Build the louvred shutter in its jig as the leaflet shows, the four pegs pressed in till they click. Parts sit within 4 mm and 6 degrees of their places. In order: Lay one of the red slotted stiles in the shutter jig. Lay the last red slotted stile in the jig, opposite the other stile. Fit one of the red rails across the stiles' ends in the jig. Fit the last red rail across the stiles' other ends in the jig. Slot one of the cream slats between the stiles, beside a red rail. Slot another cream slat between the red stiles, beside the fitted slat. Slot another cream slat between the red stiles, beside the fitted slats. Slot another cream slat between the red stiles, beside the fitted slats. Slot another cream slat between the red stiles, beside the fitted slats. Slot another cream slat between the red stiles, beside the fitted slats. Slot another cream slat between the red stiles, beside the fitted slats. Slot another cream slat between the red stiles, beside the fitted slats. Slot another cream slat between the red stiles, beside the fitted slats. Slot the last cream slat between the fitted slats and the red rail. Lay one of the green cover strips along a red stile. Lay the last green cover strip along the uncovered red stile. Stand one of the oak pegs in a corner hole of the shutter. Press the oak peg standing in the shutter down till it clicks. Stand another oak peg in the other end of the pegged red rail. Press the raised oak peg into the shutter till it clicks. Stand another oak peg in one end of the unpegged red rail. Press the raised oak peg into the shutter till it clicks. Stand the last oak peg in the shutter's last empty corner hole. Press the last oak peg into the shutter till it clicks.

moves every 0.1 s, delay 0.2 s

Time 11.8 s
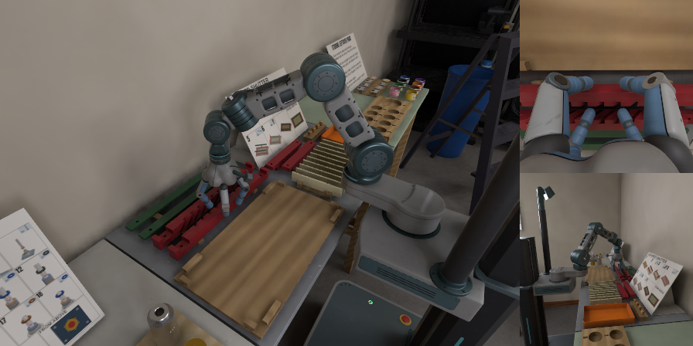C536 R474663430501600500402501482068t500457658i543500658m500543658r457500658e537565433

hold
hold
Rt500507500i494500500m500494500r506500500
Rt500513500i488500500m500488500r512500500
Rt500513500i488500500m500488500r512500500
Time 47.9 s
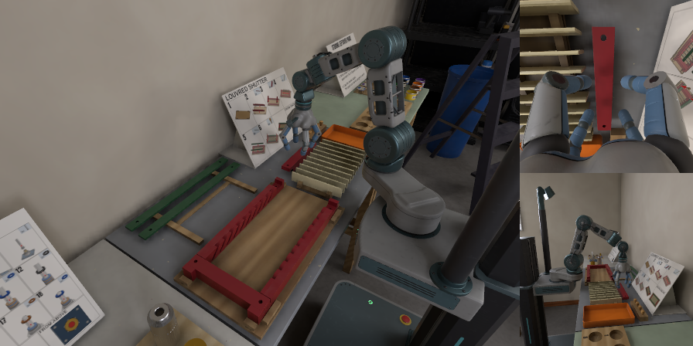C536 R541659510500600500481500598074t500454657i546500657m500546657r454500657e583555464

hold
hold
R499500500
hold
hold
R500505500
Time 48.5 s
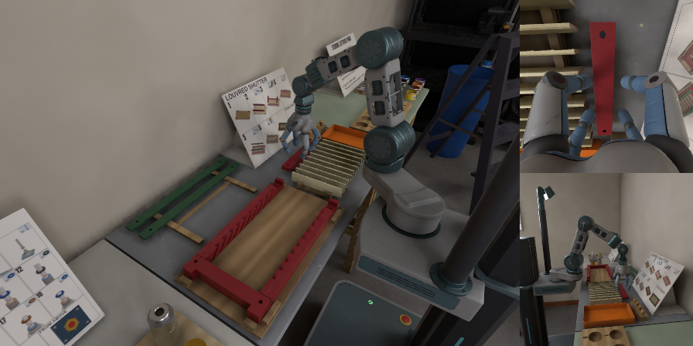C536 R541662510500600500482500598074t500454657i546500657m500546657r454500657e581556466

R499510500
R498509501
R496505502
R494502504500500501500
R493501504
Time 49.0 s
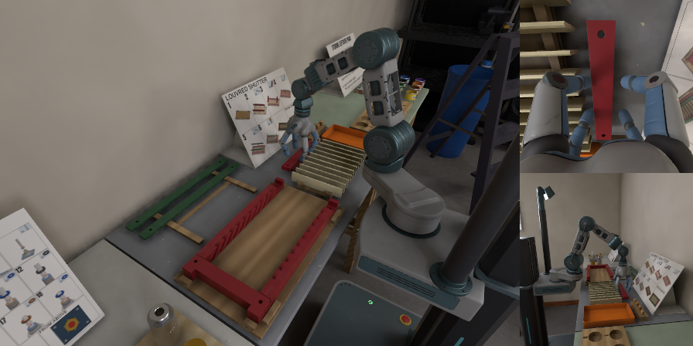C536 R541665510500600500482500598074t500453657i546500657m500546657r454500657e580556467

R497499502
R500496500
R502491499
R503489498
R503492498
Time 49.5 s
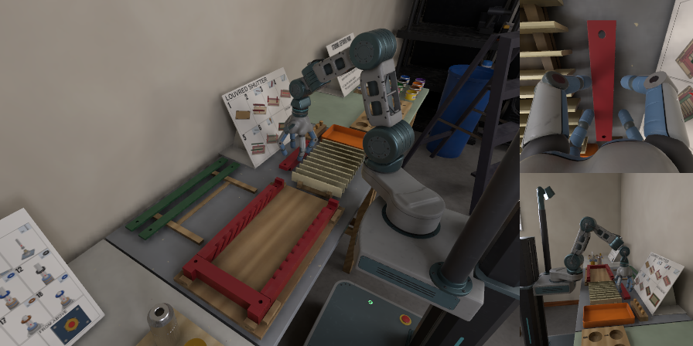C536 R539665511500600500481500598074t500453657i546500657m500546657r454500657e578557468

hold
hold
R500500500499500499500
R499499500499500498500
R498500500498500497500
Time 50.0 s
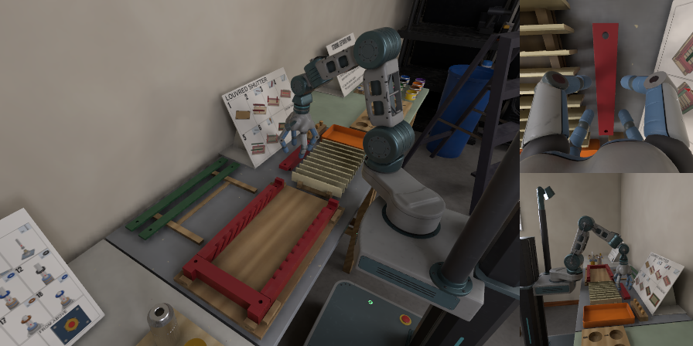C536 R540662511500600500482500598074t500453657i546500657m500546657r454500657e580556467

R497500499497500496500
R497501498497500495500
R497500498498500496500
R497500499499500497500
R499500500499500498500
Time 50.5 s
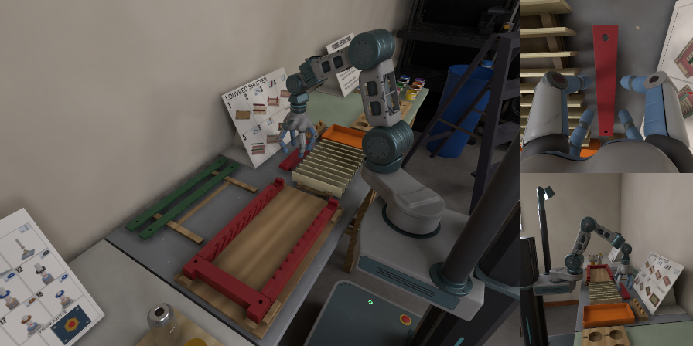C536 R539662510505600496482505598074t500453657i546500657m500546657r454500657e576557468

hold
hold
R500504500
R501508500
R501513500
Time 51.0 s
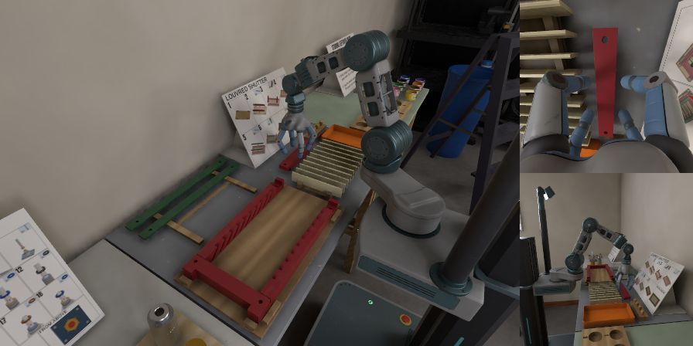C536 R538662510509599494482507598074t500453657i546500657m500546657r454500657e574558469

R501515500
R500512500
R500507500
R500504499
hold
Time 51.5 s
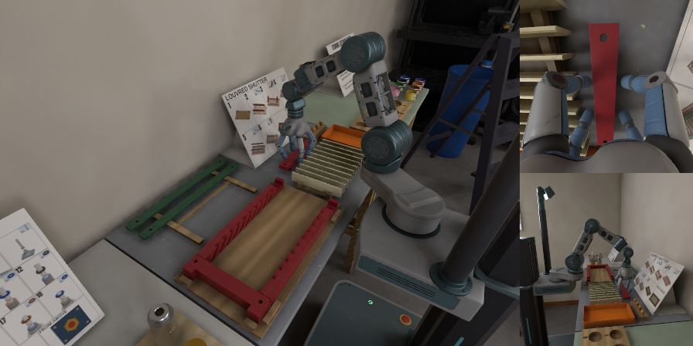C536 R538668510509599494482507598074t500453657i546500657m500546657r454500657e572560472

R500500500
Rt500505500i494500500m500495500r506500500
Rt500511500i488500500m500489500r512500500
Rt500512500i488500500m500489500r512500500
Rt500504500i497500500m500496500r503500500
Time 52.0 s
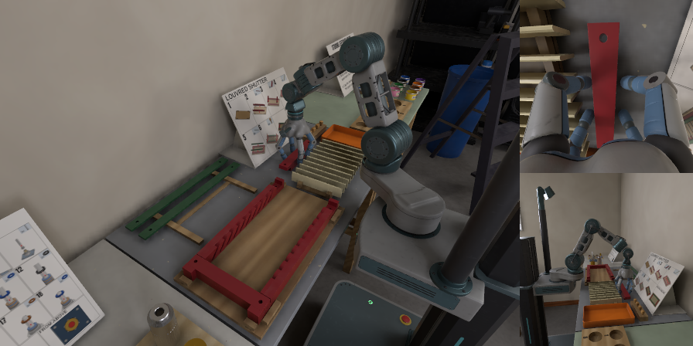C536 R539669510508599494482507598069t500456657i544500657m500544657r457500657e572560472

Rt500508497i486500495m500486496r514500495
Rt500517492i471500487m500473488r528500487
Rt500524489i462500480m500463481r537500480
R500496500i464500482m500465482r535500482
R500491500t500521491r534500483
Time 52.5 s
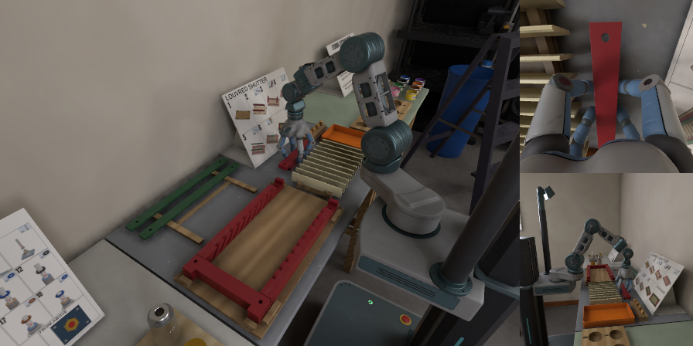C536 R539669510508599494482507598051t500465656i535500656m500535657r466500656e572560472

R500481500
R500471499
R500465498500499500500e514493490
R500466495499497500500
R501476491499494500500
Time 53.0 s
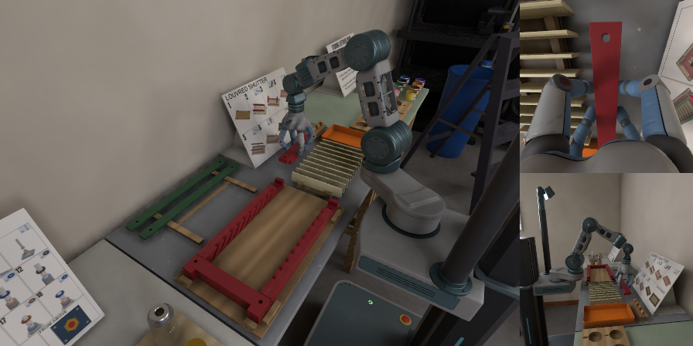C536 R538660510508600495482507598050t500466655i534500656m500535656r466500656e575558469

R500486485500490501500
R500493478500486501500
R501497475499483501500
R501500473499482501500
R500501472499482502500
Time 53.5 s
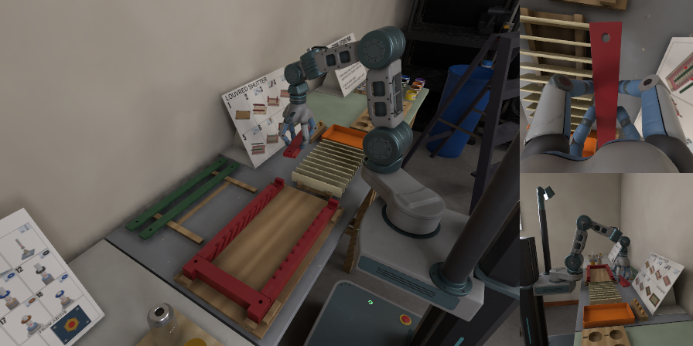C536 R538650502508600496464507593050t500466655i534500656m500535656r466500656e581554462

R501500472499482502500
R501499473499482502500
R500500472499482502500
R500500472499482501500
R501500472499482501500
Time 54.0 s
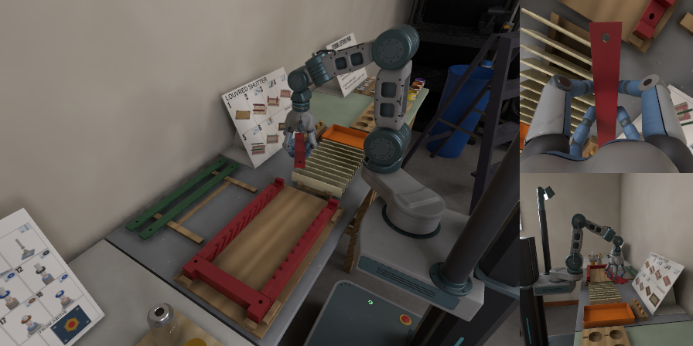C536 R538651488505600497435506576050t500466655i534500656m500535656r466500656e587552454

R501500473499482502500
R501500473499482502500
R501500472499482502500
R500500472499482502500
R500499472499482502500
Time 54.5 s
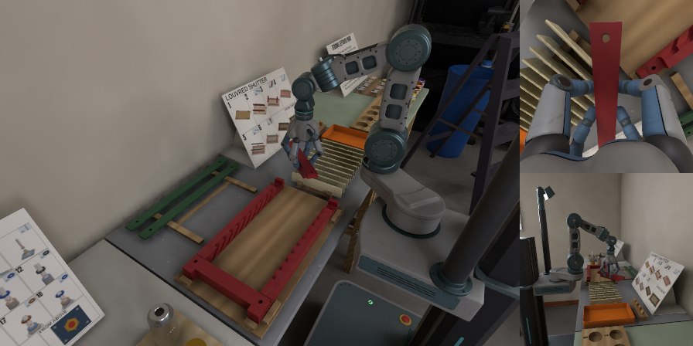C536 R538651473503600498413504550050t500466655i534500656m500535656r466500656e593551449

R501500473499482501500
R501500473500482501500
R500500472500482502500
R500500472499482502500e508500503
R501500474499482502500t500520492i465500482m501465482e506500507
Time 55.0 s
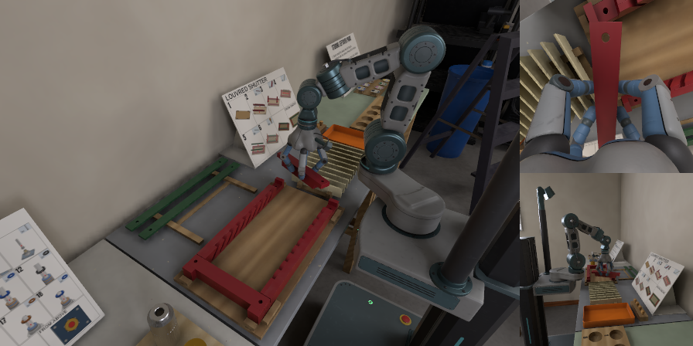C536 R537651458500600498402501518050t500466655i534500656m500535656r466500656e599551445

R501500476499483502500e504500506
R501501478499486501500e501500505
R500502482499489501500e498499504
R500506489499492501500e496499503
R500510494499495500500e494500502
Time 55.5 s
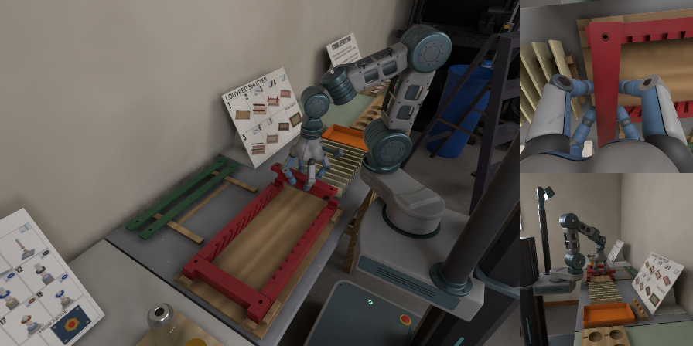C536 R537652444498600497401498488050t500466656i534500656m500535656r466500656e602551448

R500509497e494500501
R500505499
R500502500500500501500
R500501500
Rm501465481r533500484
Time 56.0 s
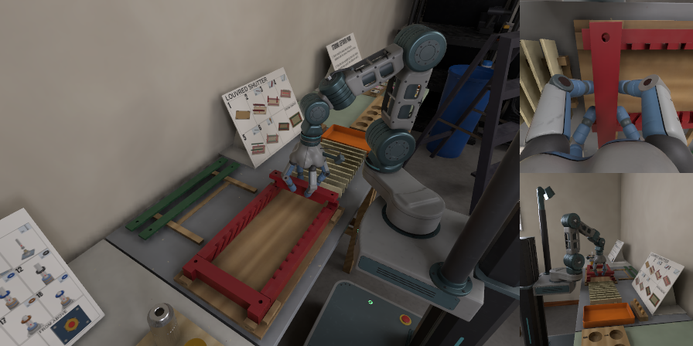C536 R537655442498600496402497482050t500466656i534500656m500535656r466500656e599551448

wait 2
R501501501
R501502502499500500500
R501503502
R500504501
R500505500
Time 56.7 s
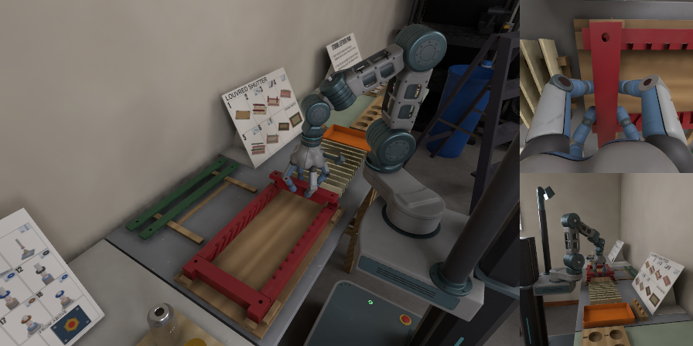C536 R537656442497600496402497482050t500466656i534500656m500535656r466500656e599551449

R500505500
R500505500
R500505500i465500481m501465481
R500505500m501465481
R501506500m501465481
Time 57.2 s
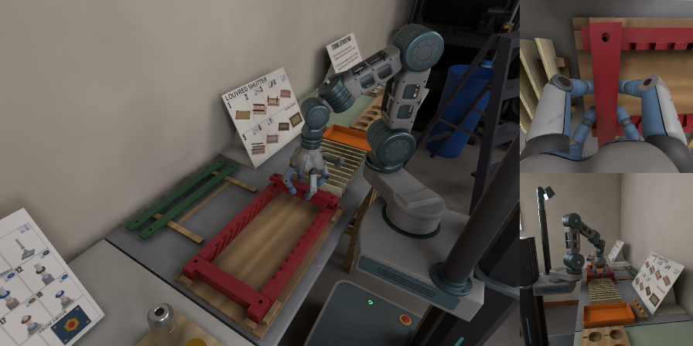C536 R537659442497600495402497482050t500466656i534500656m500535656r466500656e597551448

R500506500m501465481
R500505500m501465481e497502503
R500504501m501465481
R502502502m501465481
R500502501501500500500m501465481
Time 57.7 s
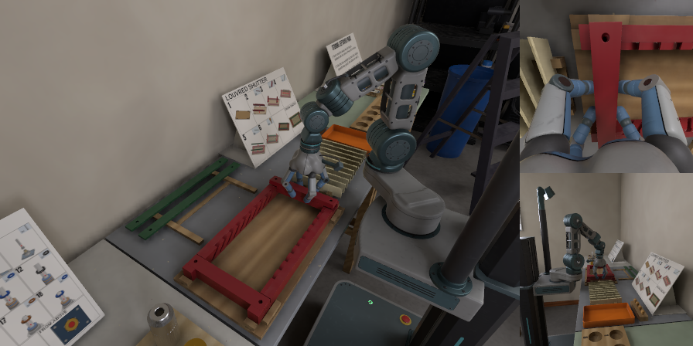C536 R537662442497600496402497482050t500466656i534500656m500535656r466500656e595552449

R500503500504500498500m501465481
R500504499505500497500m501465481
R499504499505500497500m501465481
R499505499504500498500m502465481
R500505499m502465481
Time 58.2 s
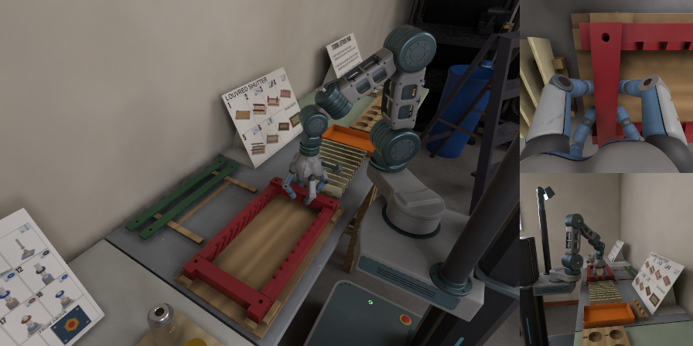C536 R537664443500600500402500482050t500466656i534500656m500535656r466500656e592552448

R500505499501500499500m502465481
R500503499m502465481
Rm502465481
R500500500m502465481
Rm502465481
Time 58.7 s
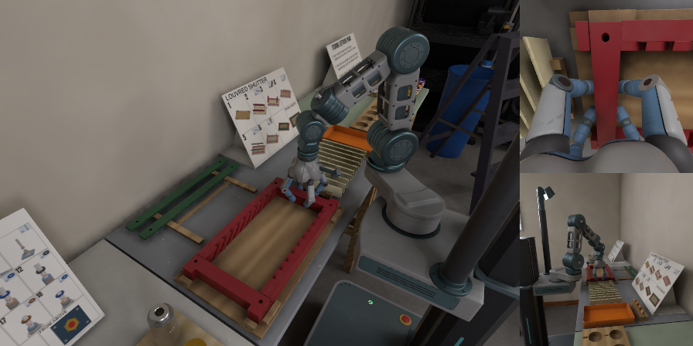C536 R537666443503600504402503482050t500466656i534500656m500534656r466500656e588552447

R500501500t500517494i469500485m501469485r529500487
Rt500507498i486500495m501486495r512500496
Rt500499500i501500500m500501500r499500500
Rt500497500i503500500m500503500r497500500
Rt500496500i504500500m500504500r496500500
Rt500492500i509500500m500508500r491500500
Rt500490501i510500501m500510501r490500501
Rt500493501i507500501m500507501r493500501
Rt500498501i503500501m500503501r497500501
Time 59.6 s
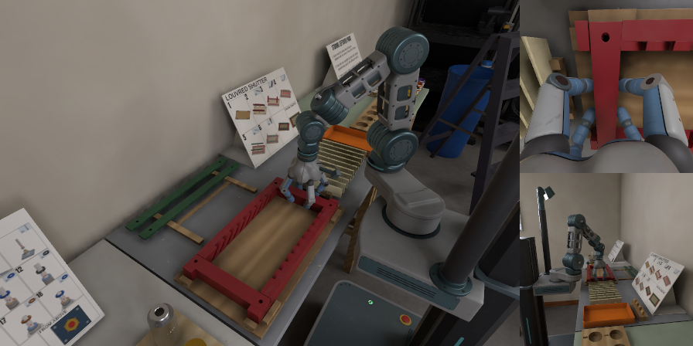C536 R537667443503600504402503482061t500460656i540500657m500540657r460500656e588552447

R500497500
R500494500
R501485501
R503476502t500503500i496500500m500496500r503500500
R508473507t500511500i487500500m500488500r512500500
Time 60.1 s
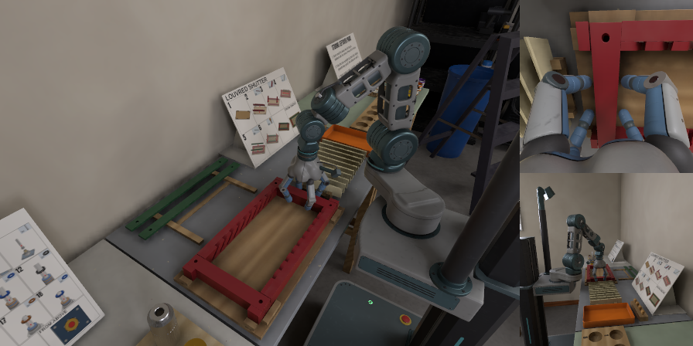C536 R537665443503600504402503482073t500454657i547500658m500546658r454500657e589552447

R515475514499499500500t500511500m500488500r512500500
R523483522498499501500t500511500i487500500m500487500r512500500
R530492528498498501500t500511500i487500500m500487500r512500500
R530500527499498501500t500511500i487500500m500487500r512500500
R526506524499499501500t500502500i496500499m500496499r504500499
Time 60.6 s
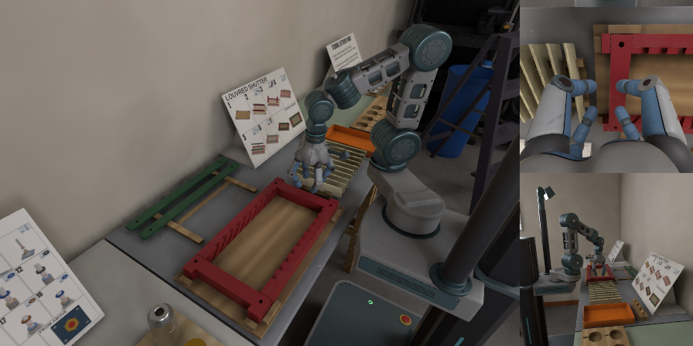C536 R544653448501600502402502481050t500466657i534500658m500534658r465500657e605551450

R518511516t500509496i485500493m500485493r515500494
R510514509t500502500i496500499m500496499r503500499
R504512504t500511496i484500493m500484493r515500493
R501508501500500500500t500516492i476500487m500477487r523500487
Rt500498502i505500503m500505503r496500503
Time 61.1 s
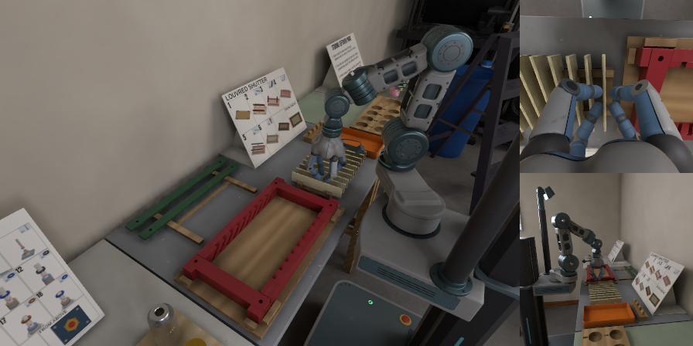C536 R556657458500600500402500479021t500478655i518500654m500518654r481500655e615552449

Rt500497502i501500501m500501501r497500502
Rt500492505i511500505m500510505r489500506
hold
hold
R500502500
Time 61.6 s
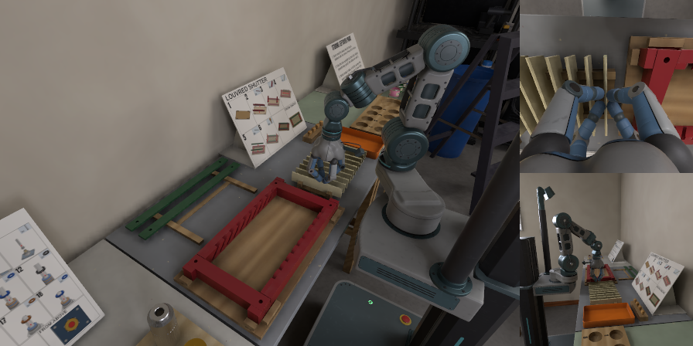C536 R556659458500600500402500479014t500481656i514500654m500515654r484500654e614552449

R500505501i502500501
R500509501
R499512500
R500511500500500499500
R500507500
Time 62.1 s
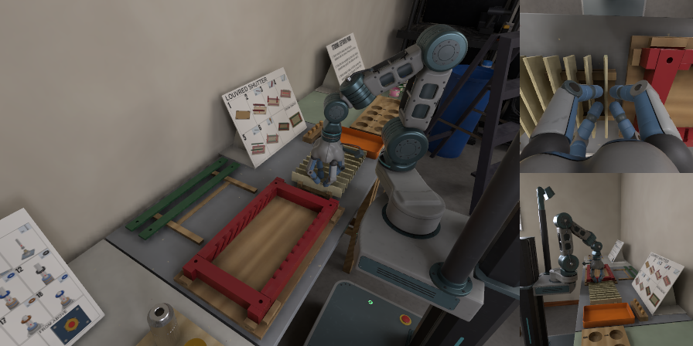C536 R556661458500600500402500479023t500478657i521500657m500521657r479500657e612551450

hold
hold
R500500500t500504500i497500500m500498500r503500500
Rt500505500i495500500m500496500r504500500
Rt500505500
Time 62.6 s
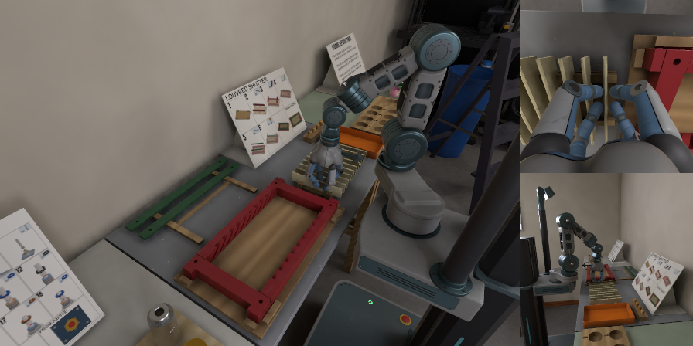C536 R556664458500600500402500479023t500478657i521500657m500521657r478500657e609551450

Rt500505500i495500500m500496500r504500500
Rt500505500i495500500m500496500r504500500
Rt500500499i499500500m500496501r504500501
Rt500499499m500501500r504500500
R500498500t500509495i487500493m500489494r510500494
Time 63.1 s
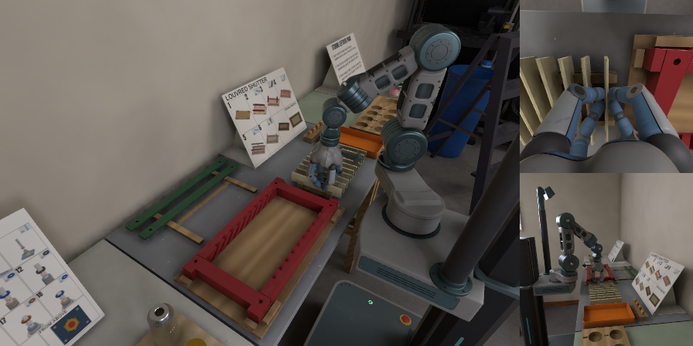C536 R556664458500600500402500479013t500485658i516500658m500516658r484500658e609551450

R500494500t500519491i473500484m500476485r523500485
R500484499t500526484i463500473m500465474r534500474
R499474498t500524485
R496472494498500501500r532500476
R492475488496500502500
R485483478494500503500
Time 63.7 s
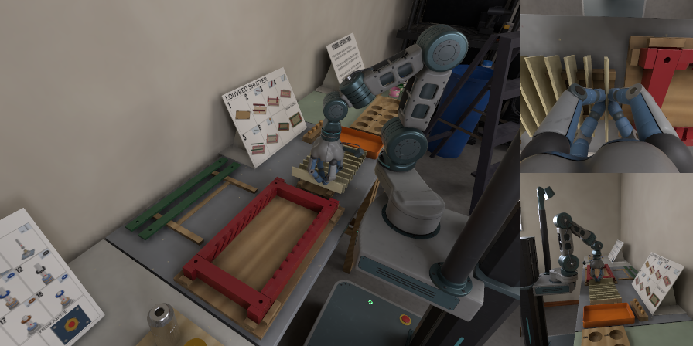C536 R556658458500600500402500479007t500488656i513500657m500513656r487500656e614552449

R479492469492500505500
R474498462490500506500
R472500457488501507500
R471501455487501507500
R471501455487500507500
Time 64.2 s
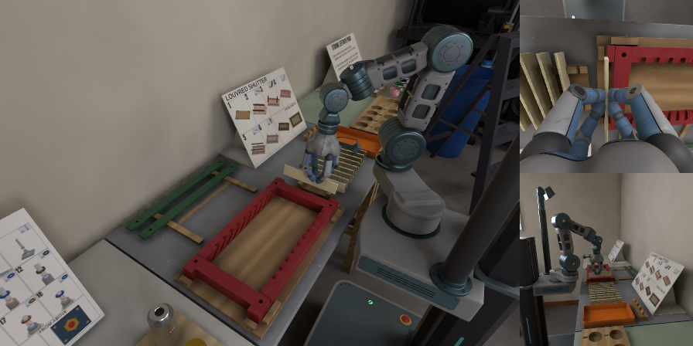C536 R546650445492599489403490479007t500488656i513500657m500513656r488500656e615552449

R471501455487500508500
R471501455487501508500e476501502
R471501455487501508500e474503500
R472502455488500508500e474505495
R469502455488500508500e473507493
